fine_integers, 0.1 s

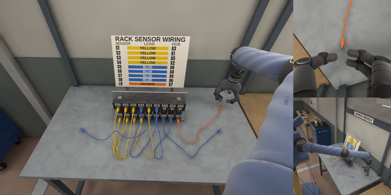R 892 -696 63, -1 0 -100, 52 85 -1, 24, tips 0 -24 159, 15 22 160, -15 22 160. Base. Camera 124 -157 853, 72 -1 -70, -1 -100 0
89161,-69634,6318,-8479,-30199,60,2356,0,-2376,15853,1517,2247,16044,-1517,2212,16003,0,0,0

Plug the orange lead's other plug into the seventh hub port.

88179,-69022,5003,-8476,-30200,72,2381,0,-2455,15869,1517,2237,16050,-1517,2187,15990,7,3,3
